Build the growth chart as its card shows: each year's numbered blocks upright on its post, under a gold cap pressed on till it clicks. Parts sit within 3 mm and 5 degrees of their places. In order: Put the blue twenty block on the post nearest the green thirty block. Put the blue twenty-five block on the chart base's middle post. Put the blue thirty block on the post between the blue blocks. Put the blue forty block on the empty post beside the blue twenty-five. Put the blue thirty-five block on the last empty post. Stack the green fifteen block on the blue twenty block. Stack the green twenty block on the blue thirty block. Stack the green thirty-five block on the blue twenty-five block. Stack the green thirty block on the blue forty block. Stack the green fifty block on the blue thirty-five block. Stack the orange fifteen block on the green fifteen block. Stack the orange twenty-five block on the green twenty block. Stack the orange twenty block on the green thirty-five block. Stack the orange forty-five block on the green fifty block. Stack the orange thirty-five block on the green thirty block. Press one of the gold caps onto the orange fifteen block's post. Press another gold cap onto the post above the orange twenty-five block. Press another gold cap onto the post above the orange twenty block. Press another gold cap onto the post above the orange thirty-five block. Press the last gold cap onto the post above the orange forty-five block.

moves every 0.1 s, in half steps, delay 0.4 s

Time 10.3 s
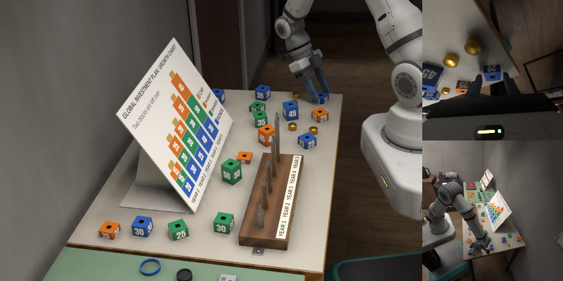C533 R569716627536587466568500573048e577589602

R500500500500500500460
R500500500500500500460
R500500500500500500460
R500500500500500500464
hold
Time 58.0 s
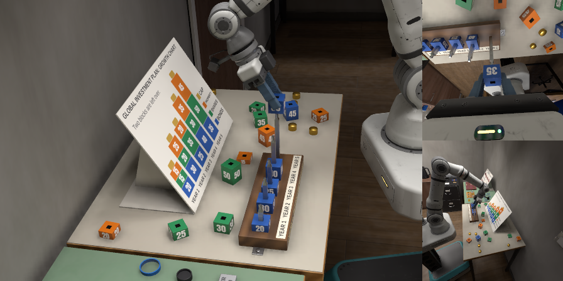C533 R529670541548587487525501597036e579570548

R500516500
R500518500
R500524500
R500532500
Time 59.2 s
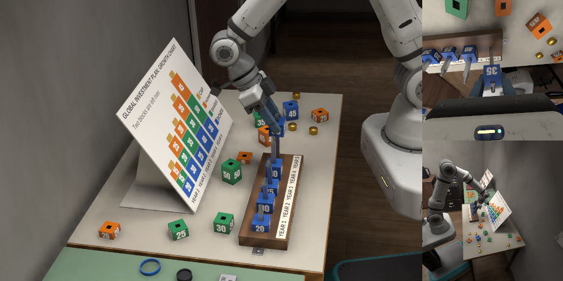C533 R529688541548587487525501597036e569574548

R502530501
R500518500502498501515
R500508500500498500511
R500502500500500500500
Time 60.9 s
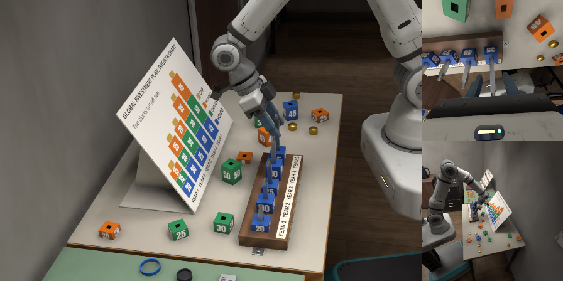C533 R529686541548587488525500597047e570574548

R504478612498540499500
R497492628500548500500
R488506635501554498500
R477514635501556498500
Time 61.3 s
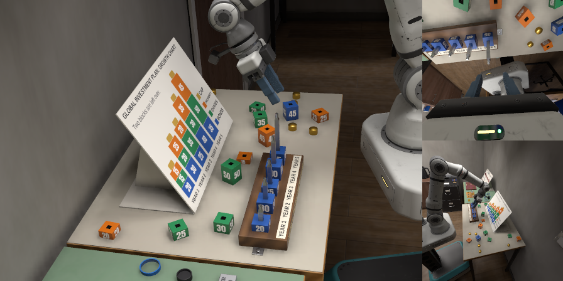C533 R529665545547587486529500596047e582569549

R465524633501558498500
R452530629502560501500
R437536623502560501500
R424540618502560501500
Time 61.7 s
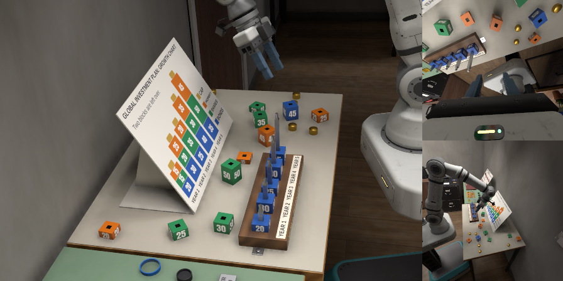C533 R529663568540587471558501582047e583569558

R410546610500560500500
R402548603500558500500
R393552593502556501500
R386556583502554501500
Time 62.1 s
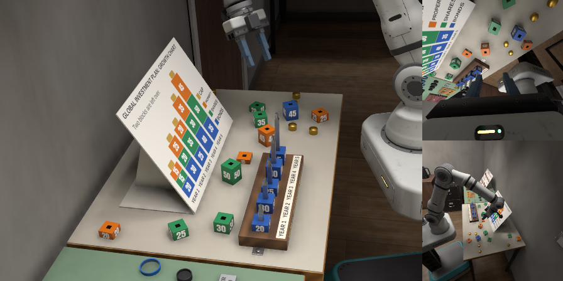C533 R520667594525587457585501552047e574576574

R382562573502552501500
R380566566500550500500
R385572555502546501500
R398576545501540503500
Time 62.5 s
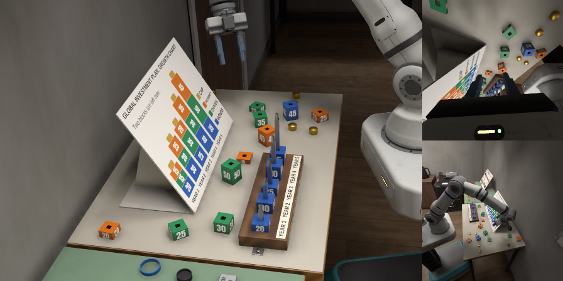C533 R501676615507586450599500515047e562589590

R426570528501528503500
R457560515501516503500
R481542503
R494526500
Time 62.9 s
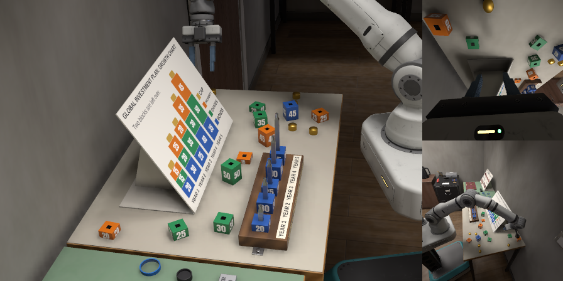C533 R479688628491586450598499482047e551608601

hold
R498504499500500500500
hold
hold
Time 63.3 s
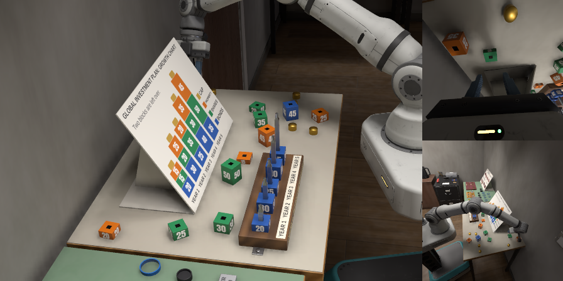C533 R468700632484586452595500469047e545619605

hold
R501514498500498500500
R501532498500494500500
R500550500500492500500
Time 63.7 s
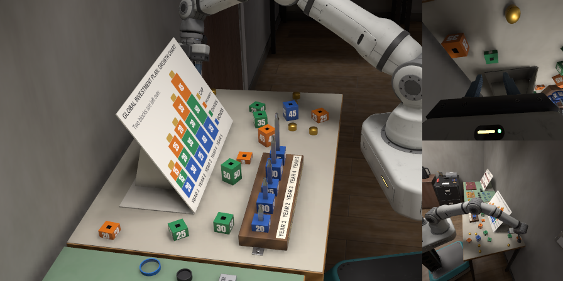C533 R468701632484587453595501469047e545620605

R500556500500490500500
R500552500
R500540500
R500526500
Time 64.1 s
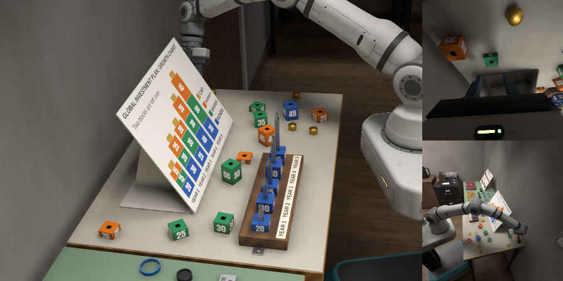C533 R468706632485587452596501471047e544621605

R500514500
R500508500
hold
hold
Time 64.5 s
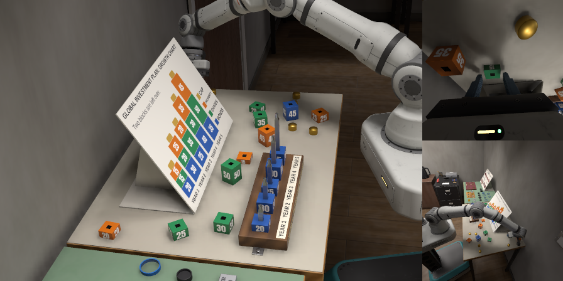C533 R468715632487586452597500475047e542628607

R500498500500500500460
R500498500500500500460
R500500500500500500460
R501500498500500500460
R501500498500500500490
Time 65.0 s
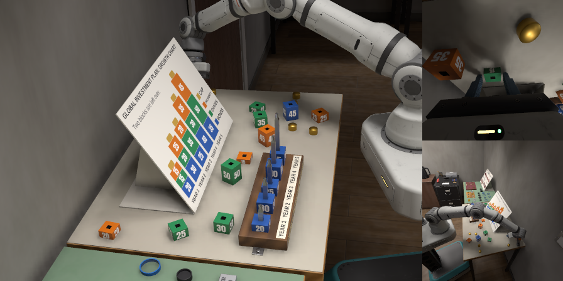C533 R468716632487587452597501474047e541629607

R500500500500498500490
R500500500500498500490
R500500500500500500500
hold
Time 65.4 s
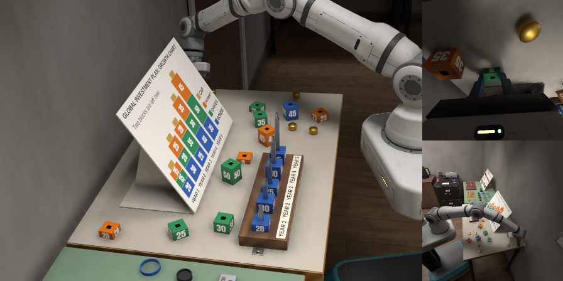C533 R468716632487587452597501474036e541629607

hold
hold
hold
R500480500
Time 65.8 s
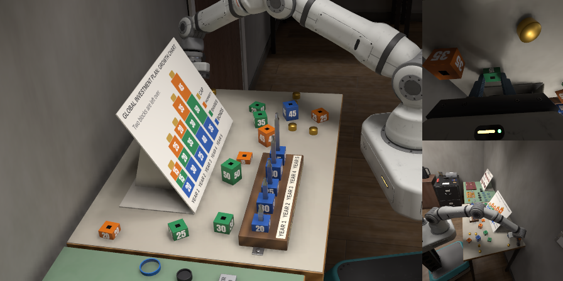C533 R468716632487587452597500475036e541629607

R500456500
R500418500
R503394499
R515374491500496500500
R532372480500492500500
R553380465498486499500
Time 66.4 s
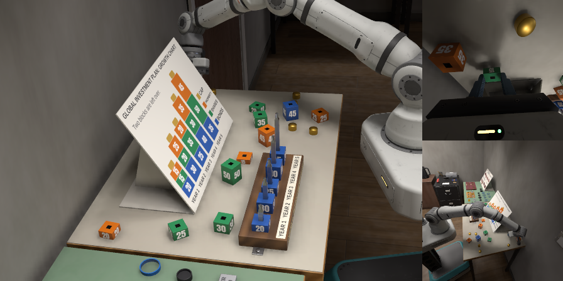C533 R468711632487587452597501475036e542627606

R572394451498482499500
R588412437498476499500
R598424428500472500500
R602440418501470498500
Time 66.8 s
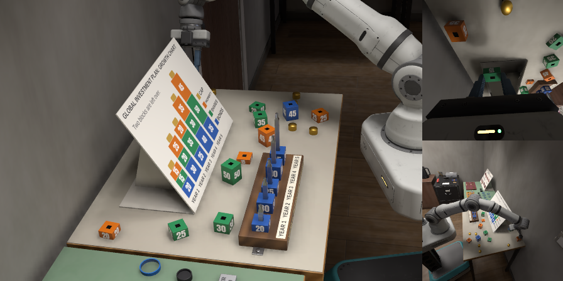C533 R472687630488587452598501478036e547614602

R601450411501468498500
R599460404499466497500
R597468399498464499500
R593476393498464499500
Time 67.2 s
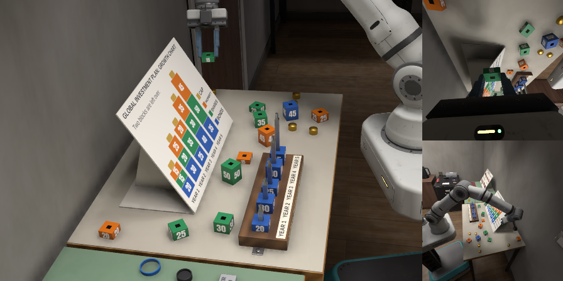C533 R489670617496587450600502494036e559594592

R586482388499462497500
R578488383501460498500
R567494378501460498500
R558498373498460499500
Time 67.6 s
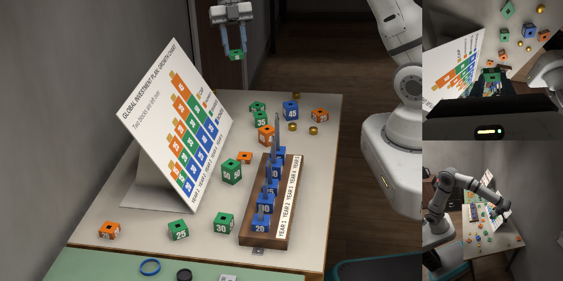C533 R509663598507587451599501517036e572578578

R548502371498460499500
R536510368498460499500
R525514365500460500500
R512518365498460499500
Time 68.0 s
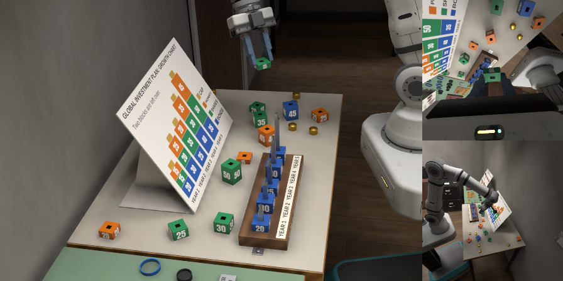C533 R524661574520587455591500542036e584570564

R503520365498462499500
R492526365498464499500
R483530366498464499500
R474534368497466501500
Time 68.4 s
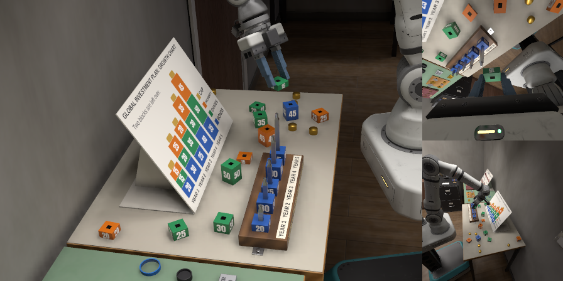C533 R531662548532587463576500565036e591567553

R466538372497468501500
R461542374499468502500
R455548378500468500500
R451556383500472500500
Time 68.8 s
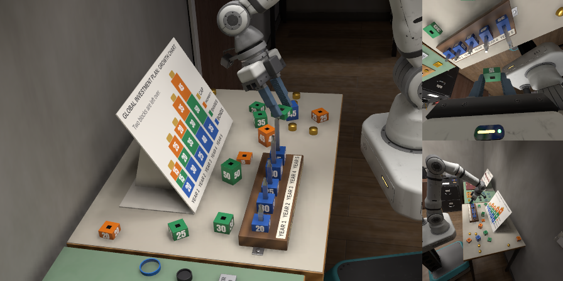C533 R529667522541587472557500582036e585568546

R449564391498474499500
R458568412497480501500
R468568435497486501500
R482554465499492502500
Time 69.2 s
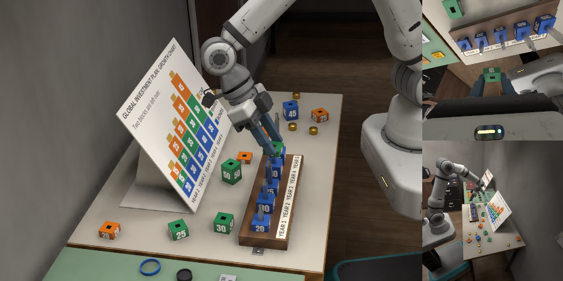C533 R522676498546587482537499593036e571574534

R491540485
R497524497
R500514500
hold
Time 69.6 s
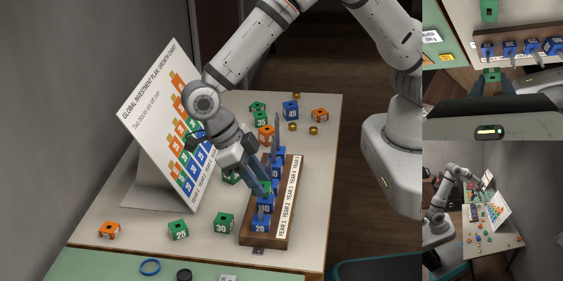C533 R514688482548587487525500597036e557585522

hold
hold
R500504500
R500510500
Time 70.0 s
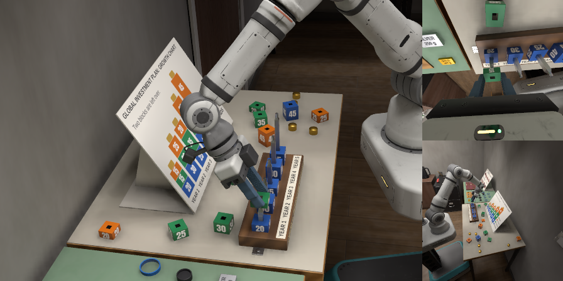C533 R513693481548587488524500597036e554588520

R500516500
R499518502
R499526502
R500532500
R500536500500502500500
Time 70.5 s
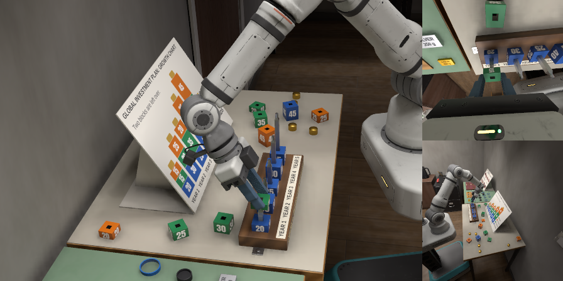C533 R513694481548587488524500597036e553589519

R500532500
R502524501
R502516501500500500514
R500506500500500500511
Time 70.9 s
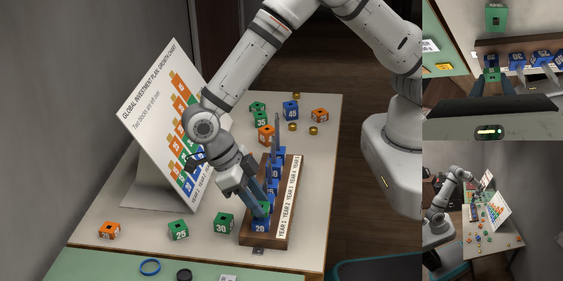C533 R513700481548587488524500597036e551591519

R500502500
hold
hold
hold
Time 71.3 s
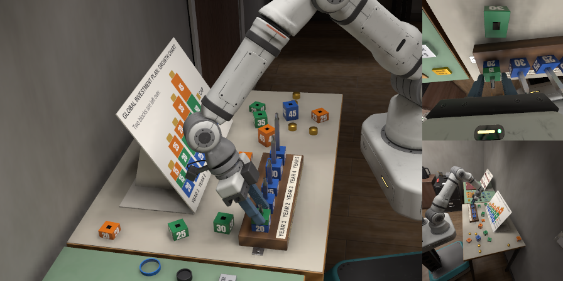C533 R513704481548587487525500597044e549593518

R500480500
R500456500
R500422504
R502400512
R501392535500502500500
R504400560500506500500
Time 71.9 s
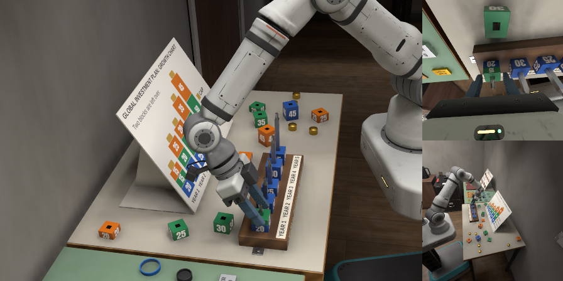C533 R513703481548587487525500597047e549593518

R506420591500508500500
R508438613500510500500
R508462629501510498500
R508478635501512498500
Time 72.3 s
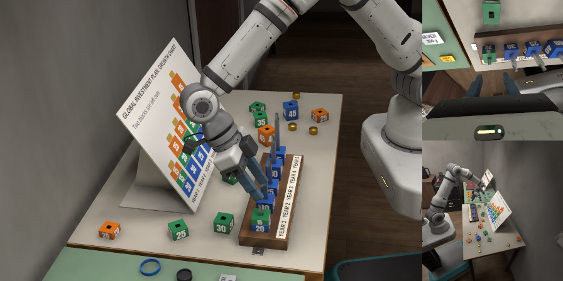C533 R514685484548587487526500597047e557585523

R508492635501512498500
R509502637500512500500
R509510637500510500500
R507516637501510498500
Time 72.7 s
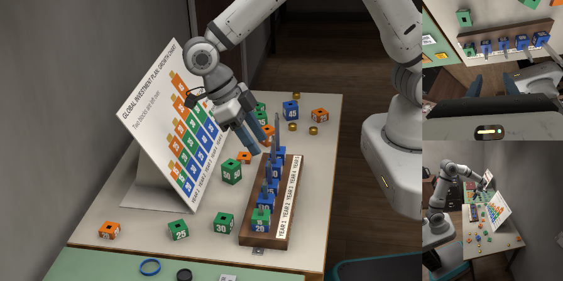C533 R515672505546587484532501595047e566577535

R508522635501512498500
R508528635503512499500
R508530635502512501500
R506534634502510501500
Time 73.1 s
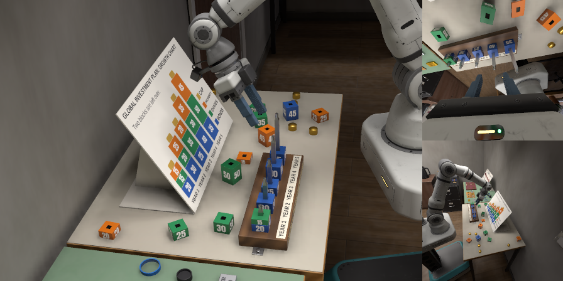C533 R516672532545587479540501592047e569574546

R507538632500510500500
R507542632500510500500
R507544632502510501500
R507548630503510499500
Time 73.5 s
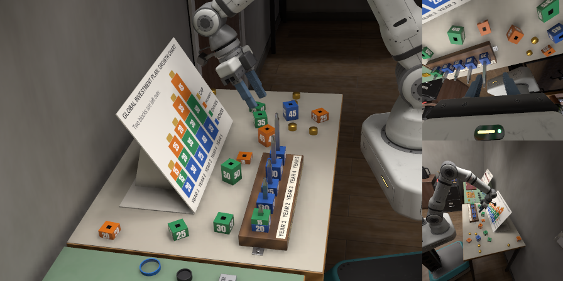C533 R518676558544587475548501588047e568575557

R506554628503510499500
R505560625502510501500
R505564616502510501500
R504566601502510501500
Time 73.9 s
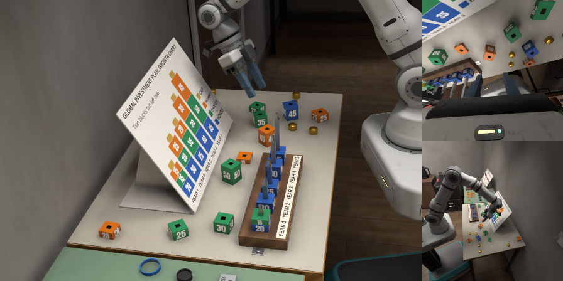C533 R519684584541587472555501584047e564580570

R504560571
R502550542500502500500
R500536517
R498524506
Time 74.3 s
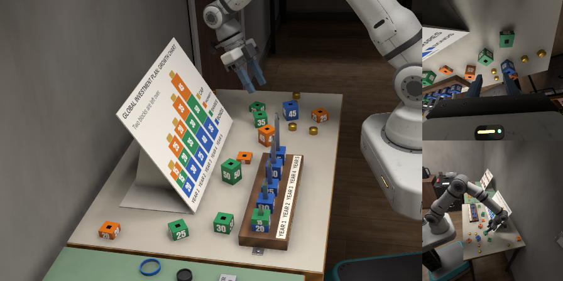C533 R520695609539587469561501579047e559589585

R500512500502500501500
hold
hold
hold
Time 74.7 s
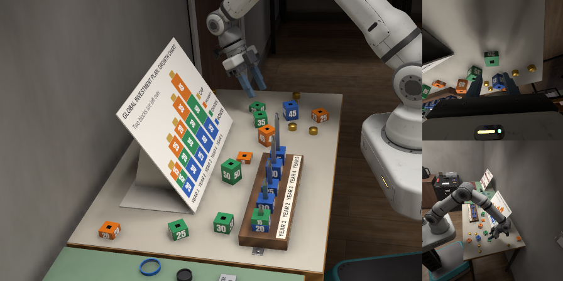C533 R521705619539586468563501578047e555597593

R500518500
R502536501
R502548501
R500544500
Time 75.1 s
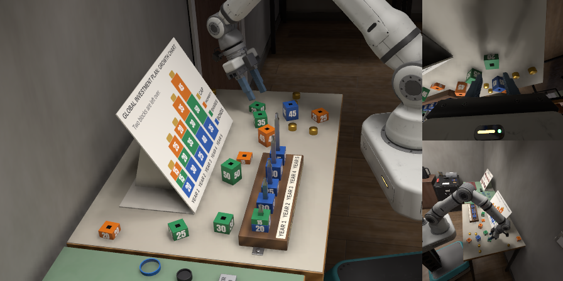C533 R521706619538587468563500578047e555597594

R500534500
R500520500
R500508500
R500502500
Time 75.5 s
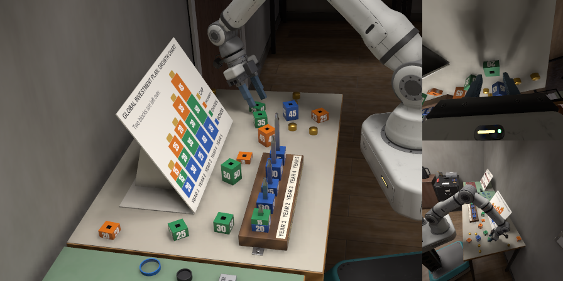C533 R521713619539587468563500578047e553600595

hold
R500500500500500500460
R500500500500500500460
R500500500500500500460
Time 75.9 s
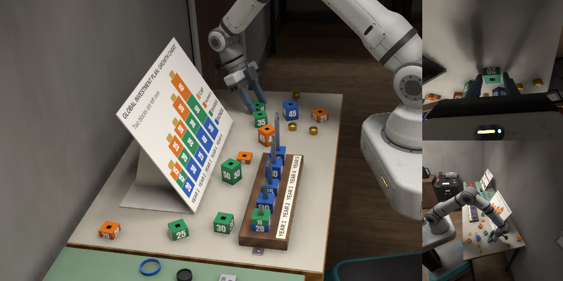C533 R521717619538587468563500578047e551603596

R500500500500500500460
R500498500500500500464
hold
hold
hold
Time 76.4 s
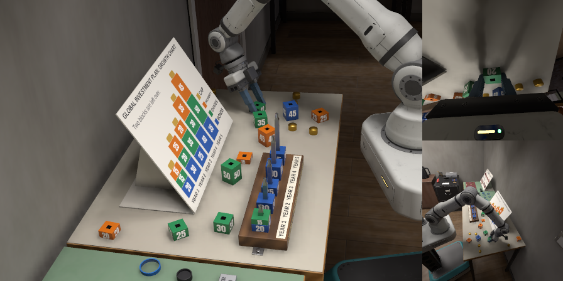C533 R521717619538587468563500578036e551603596

R501480498
R502456496
R500422483
R498400467500496500500
R498390441500494500500
R498394419500492500500
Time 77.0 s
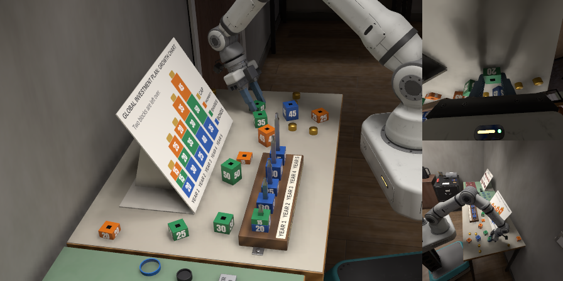C533 R521715619538587468563500578035e552602596

R497406402500490500500
R495416390498488499500
R497430380499488497500
R497440374499488497500
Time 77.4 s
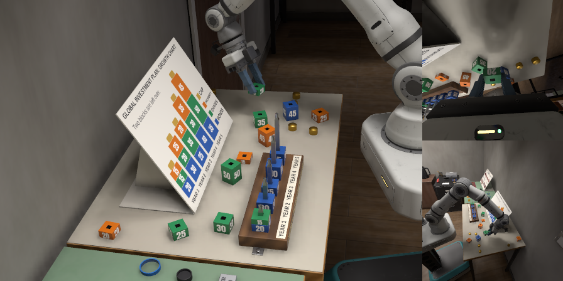C533 R521695611539587470561500579035e558591588

R497450369498488499500
R495456368498488499500
R496464367498488499500
R495472364498486499500
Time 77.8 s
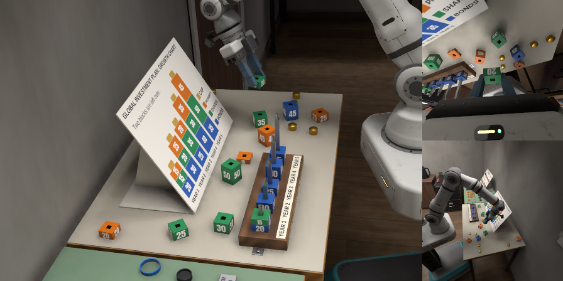C533 R520680589542587474554500584035e565580572

R494478361498486499500
R494484361498486499500
R496490362498488499500
R496498360497488501500
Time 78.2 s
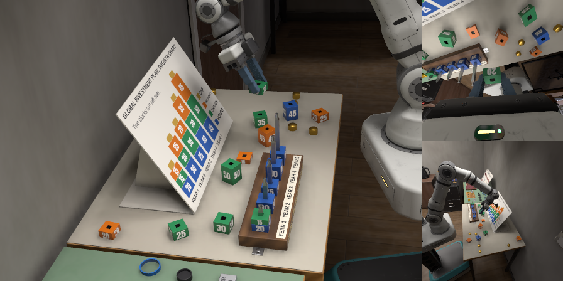C533 R520671562544587477546500589035e571574559

R494508361497486501500
R494518361498486499500
R492532365498488499500
R494544372498488499500
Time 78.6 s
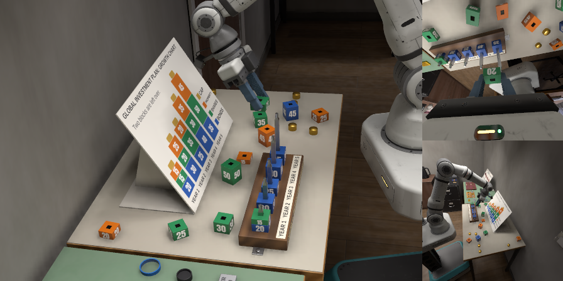C533 R519668535546587482537500593035e572573548

R495558401
R497566432500494500500
R496558466
R497540486
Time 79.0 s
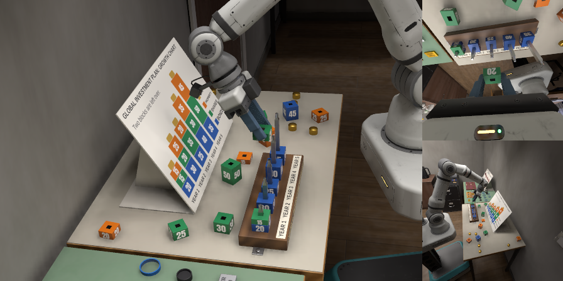C533 R518672508548587486528500596035e569575537

R499524497
R500512500
R500506500
hold
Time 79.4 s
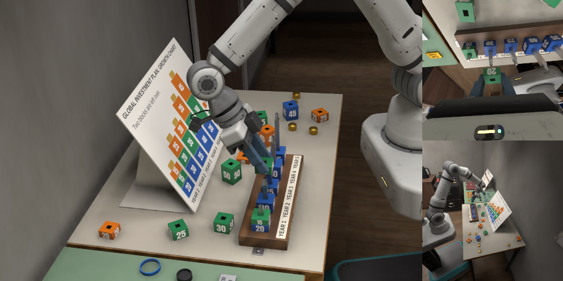C533 R517684496549586488524500597035e561580529

hold
hold
R502504501
R502508501
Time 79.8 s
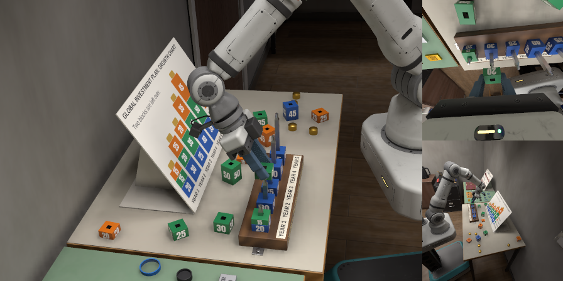C533 R517686496549587487525500597035e560582528

R502514501
R500516500
R500520500
R500526500
R500538500
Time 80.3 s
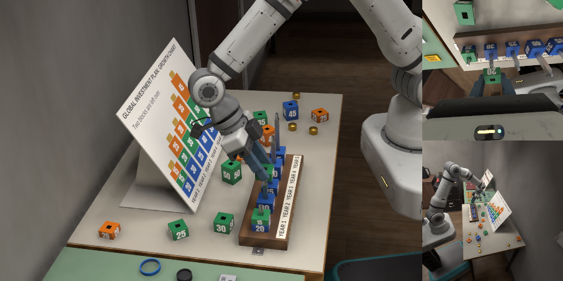C533 R518687496549587487525500597035e559582528

R500546500
R500546500
R500536500
R500524500
